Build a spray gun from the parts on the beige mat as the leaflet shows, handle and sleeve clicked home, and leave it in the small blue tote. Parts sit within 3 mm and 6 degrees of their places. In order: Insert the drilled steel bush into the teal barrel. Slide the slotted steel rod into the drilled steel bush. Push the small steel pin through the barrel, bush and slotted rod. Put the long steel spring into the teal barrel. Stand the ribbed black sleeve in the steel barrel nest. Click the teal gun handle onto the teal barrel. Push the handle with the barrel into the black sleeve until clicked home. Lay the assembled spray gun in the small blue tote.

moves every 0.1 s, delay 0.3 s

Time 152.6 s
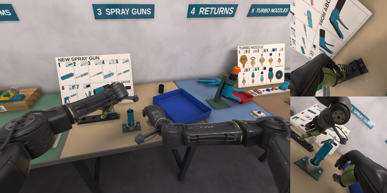C536 R504612359481583552472444578018t515530624i523563625m507563625r490540566l478539560e596576309 L447620373460590481544500410000t515461625i516446626m506456574r490460566l478461560e431566299 E489535

Lt500496499m500500497l501500497
Lm500500497r500500497
Lt500499500i500501500m500500499r500500499l500500499
Lt500501500i500499500m500500502r500500501l499500501
Lt500503500i500497500m500500502r500500502
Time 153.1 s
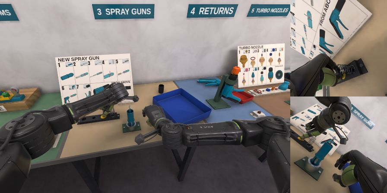C536 R504612359481583552472444578018t515530624i523563625m507563625r490540566l478539560e596576309 L447620373461590481543500410000t516458624i517449625m506456571r490460562l479461557e431566299 E489535

Lt500505500i500495500
Lt500507500i499492500m500500501r500500501l501500501
Lt499506500r500500501l501500501
Lt499503500i499496500m500500501r500500502l501500501
Lm500500501
Ll500500501
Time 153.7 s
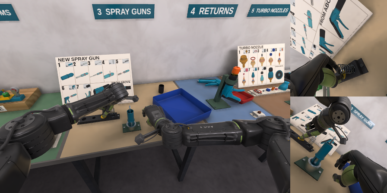C536 R504612359481583552472444578018t515530624i523563625m507563625r490540566l478539560e596576309 L446620373460590481544500410000t516464624i517443625m506456573r490460564l478461558e431566299 E489535

hold
hold
hold
L499499499
L498499498
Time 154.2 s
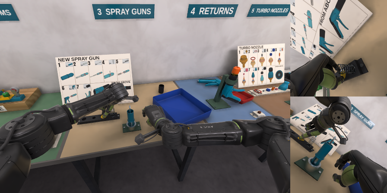C536 R504612359481583552472444578018t515530624i523563625m507563625r490540566l478539560e596576309 L447620373460590481544500410002t515466624i516440625m506456574r490460566l479461560e431566299 E489535

hold
hold
hold
hold
L498499499t500497500i500504500
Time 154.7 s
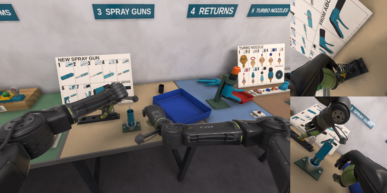C536 R504612359481583552472444578018t515530624i523563625m507563625r490540566l478539560e596576309 L446620373460590481543500410002t515466624i516440625m506456574r490460566l478461560e431566299 E489535

hold
Lt500497500i500504500
Lt500497500i501504500
Lt500497500i501504500
Lt500497500i501504500
Lt500500499i500502499
Lt500497499i500504498m500500498r500500498l500500498
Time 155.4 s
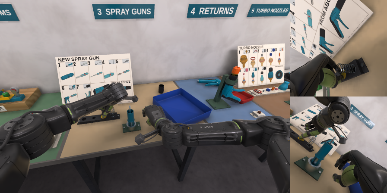C536 R504612359481583552472444578018t515530624i523563625m507563625r490540566l478539560e596576309 L446620373460590481543500410000t515462624i516445626m506456574r490460566l478461560e430566299 E489535

Lm500500497r500500497
Lt500496499m500500497l501500497
Lm500500497r500500497
Lm500500497r500499498l500499498
Lt501497499i501504499r500499498
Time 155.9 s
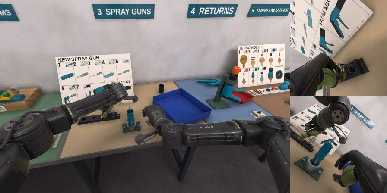C536 R504612359481583552472444578018t515530624i523563625m507563625r490540566l478539560e596576309 L446620373460590481544500410000t515461624i516447625m506456572r490460564l478461558e430566299 E489535

Lt501498500i501503500m500500499
Lt500499500i500501500m500500501r500501500l501501500
Lt500501500i500499500r500501501
Lt500503500i499497499l500501501
Ll500500501
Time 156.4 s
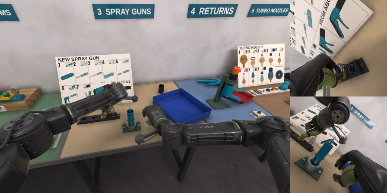C536 R504612359481583552472444578018t515530624i523563625m507563625r490540566l478539560e596576309 L446620373460590481543500410000t515461624i517447626m506456568r490459561l478460555e430566299 E489535

hold
Li500498500m500500502r500500502l500500501
L500499499i499498501l500500502
Lt500501500m500500502r500500502
L500499499i500498500m500500502r500500502l500500502
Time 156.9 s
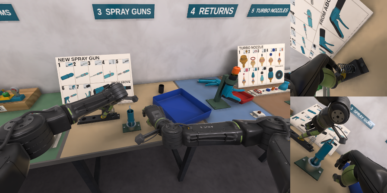C536 R504612359481583552472444578018t515530624i523563625m507563625r490540566l478539560e596576309 L446620373460590481543500410000t515464624i516444625m506456570r490460562l479461557e430566299 E489535

Li500499500
Lm500500502
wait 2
Lt500496500i500505500
hold
Li501506500
Lt500496500i501505499
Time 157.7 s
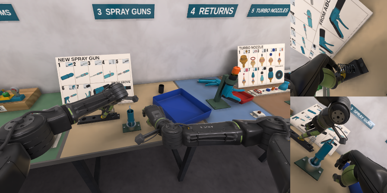C536 R504612359481583552472444578018t515530624i523563625m507563625r490540566l478539560e596576309 L446620373460590481544500410001t515465624i516441626m507456574r491460565l478461559e431566299 E489535

Lt500498500i500502499
Lt501497499i501505498m500500499
Lm500500497r500499498l501500498
Lt501496499i501506499r500500497
Lm500500497l501500497
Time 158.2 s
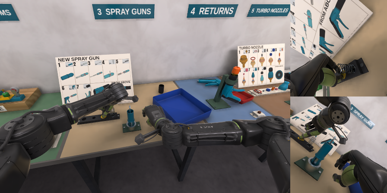C536 R504612359481583552472444578018t515530624i523563625m507563625r490540566l478539560e596576309 L446620373460590481544500410000t515461625i516446626m507456574r491460565l478461559e431566299 E489535

Lm500500497r499500497
Ll500499498
L501499499
hold
hold
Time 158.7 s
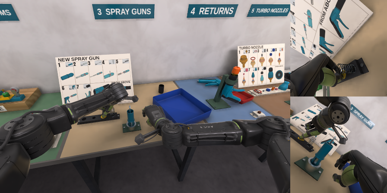C536 R504612359481583552472444578018t515530624i523563625m507563625r490540566l478539560e596576309 L446620373460590481544500410000t515461625i517447626m507456569r490460562l479461556e431566299 E489535

hold
Lt500498499i500502499
Lt501500500i500499500
Lt500502500i500498500
Lt500504500i499495500
Lt500505500i499492500m500500501r500500501l500500501
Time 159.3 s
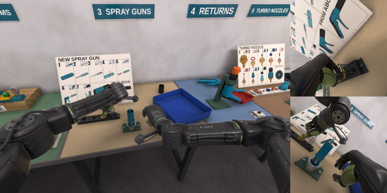C536 R504612359481583552472444578018t515530624i523563625m507563625r490540566l478539560e597576309 L446620373460590481544500410000t514462625i516447626m507456569r490460561l479460555e431566299 E489535

Li499491499m500500503r500500502l500500502
Lt501500500i500494498m500500504r500499503
Li500498500m500500502r500500502l500500502
L498497499i500501501m500500502r500500502
L498494499t500499500r500500502l500500501
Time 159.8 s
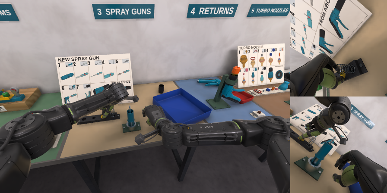C536 R504612359481583552472444578018t515530624i523563625m507563625r490540566l478539560e596576309 L447620373461590481543500410004t515467625i516440625m507456572r490460563l478460557e431566299 E489535

L499490498r500500502
L500486498m500500501l501500501e500491501
L499486499e500489501
L499489499l501501501e502493502
L499493499
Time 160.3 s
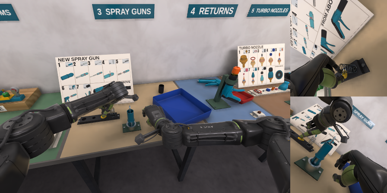C536 R504612359481583552472444578018t515530624i523563625m507563625r490540566l478539560e596576309 L447617373461590481543500410002t515465625i516441626m507456574r490460566l478460559e430564299 E489536

hold
hold
hold
hold
hold
Lt500501500i500498500
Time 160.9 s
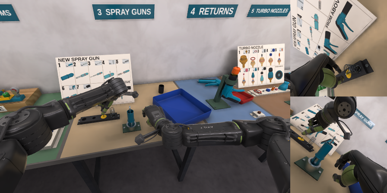C536 R504613359481583552472444578018t515530624i523563625m507563625r490540566l478539560e596576309 L446614373460590481544500410002t515465625i516441626m507456574r490460566l479461559e430562299 E489535

Lt500511502i499487502
Lt499527502i498470501
Lt500539499i499461498
Lt500536497i500468496
Li501482496
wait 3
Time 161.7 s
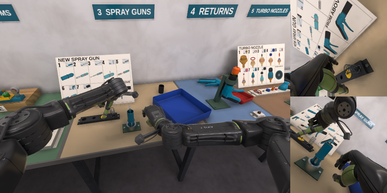C536 R504613359481583552472444578018t515530624i523563625m507563625r490540566l478539560e596576309 L446614373460590481544500410065t515507625i514398625m507456574r490460566l479461559e430562299 E489535

Lt500486502i500515502
Lt500483500i500518498
Lt500485497i500516495
Lt500489490i501513483
Lt501489484i501511486
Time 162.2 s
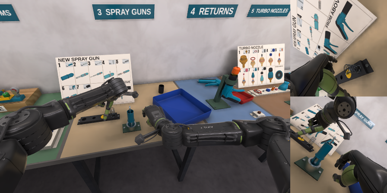C536 R504613359481583552472444578018t515530624i523563625m507563625r490540566l478539560e596576309 L446614373460590481544500410060t515505624i515403625m507456574r490460566l479461559e430562299 E489535

Lt501490486i501510490
Lt501488491i501510497
Lt501490497i502511499
Lt501488499i501512500
Li501507500
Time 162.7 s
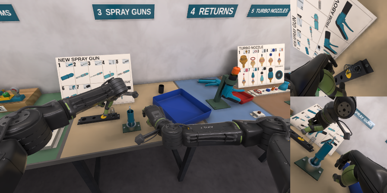C536 R504613359481583552472444578018t515530624i523563625m507563625r490540566l478539560e596576309 L446614373460590481544500410028t516484608i516425608m507456574r490460566l479461559e430562299 E489535

Li500505500
Lt500495500i500503500
Lt500500501i500501500
Lt500503499i501504499m500500498r500500498l500500499
Lt500498500i500501500m499500500r501500500l500500501
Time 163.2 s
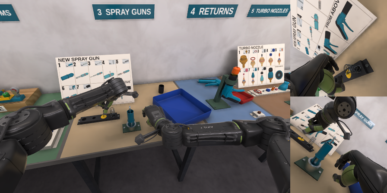C536 R504613359481583552472444578018t515530624i523563625m507563625r490540566l478539560e596576309 L446614373460590481544500410008t517470606i518438608m507456574r490460566l479461559e430562299 E489535

Lt500499499i500501499r500500499l500500499
Lt500499500i499499500m500500501r500500501l500500501
Li500501500
Lt500499500i500502500m500500498r500500499l500500499
Li500500501m500500501r500500501l501500500
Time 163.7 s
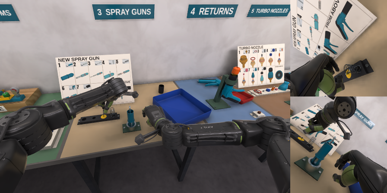C536 R504613359481583552472444578018t515530624i523563625m507563625r490540566l478539560e596576309 L446614373460590481544500410005t517469606i518441607m506456574r490460566l479461559e430562299 E489535

Lt500498499i500501499m500500499r500500499l500500499
Lt501498500i500499500m500500501r500500501l500500501
Lm500500501
Lt500499501
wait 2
L499501498
L498503498
L496507497
L495510497
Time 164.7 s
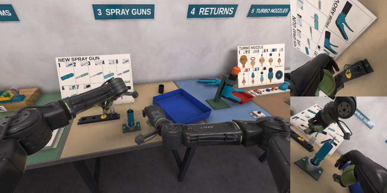C536 R504613359481583552472444578018t515530624i523563625m507563625r490540566l478539560e596576309 L446615373460590481544500410002t517466607i518441608m506457574r490460566l478461560e430562299 E489535

L496511498
L498509499
L500508499
L500507499
L500504499
